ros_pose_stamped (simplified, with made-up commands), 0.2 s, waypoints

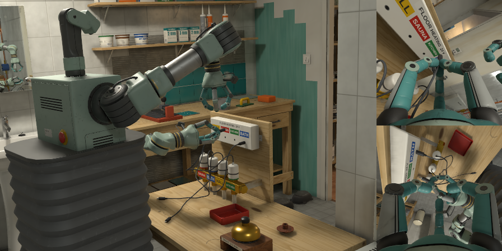R 533 -117 375, 6 -3 -100, -95 31 -7, 33, tips 0 -24 132, 21 12 132, -21 12 133. L 559 -82 281, 94 -34 5, -3 8 100, 1, tips 0 8 143, 8 -4 144, -7 -3 143. Base. Camera -637 -1254 662, 65 73 -20, 74 -67 -6
right_pose: {position: {x: 0.5327, y: -0.1167, z: 0.3748}, orientation: {x: -0.585, y: 0.810, z: -0.031, w: 0.018}}
right_gripper: {position: 0.0325}
right_thumb: {thumb_x: 0.0000, thumb_y: -0.0243, thumb_z: 0.1322}
right_index: {index_x: 0.0210, index_y: 0.0121, index_z: 0.1324}
right_middle: {middle_x: -0.0209, middle_y: 0.0123, middle_z: 0.1327}
left_pose: {position: {x: 0.5594, y: -0.0820, z: 0.2807}, orientation: {x: 0.551, y: 0.414, z: 0.396, w: 0.608}}
left_gripper: {position: 0.0007}
left_thumb: {thumb_x: 0.0000, thumb_y: 0.0080, thumb_z: 0.1429}
left_index: {index_x: 0.0081, index_y: -0.0042, index_z: 0.1435}
left_middle: {middle_x: -0.0074, middle_y: -0.0031, middle_z: 0.1430}
base: {forward: 0.0000, left: 0.0000, turn_left: 0.000}

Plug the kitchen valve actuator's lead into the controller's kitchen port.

right_pose: {position: {x: 0.4958, y: -0.1522, z: 0.3450}, orientation: {x: -0.734, y: 0.679, z: 0.000, w: 0.002}}
right_gripper: {position: 0.0327}
right_thumb: {thumb_x: 0.0000, thumb_y: -0.0245, thumb_z: 0.1323}
right_index: {index_x: 0.0214, index_y: 0.0126, index_z: 0.1323}
right_middle: {middle_x: -0.0210, middle_y: 0.0124, middle_z: 0.1327}
left_pose: {position: {x: 0.5733, y: -0.0912, z: 0.2448}, orientation: {x: 0.543, y: 0.451, z: 0.453, w: 0.544}}
left_gripper: {position: 0.0052}
left_thumb: {thumb_x: 0.0000, thumb_y: -0.0045, thumb_z: 0.1356}
left_index: {index_x: -0.0117, index_y: 0.0071, index_z: 0.1285}
left_middle: {middle_x: 0.0118, middle_y: 0.0072, middle_z: 0.1284}
base: {forward: 0.0001, left: -0.0001, turn_left: 0.000}
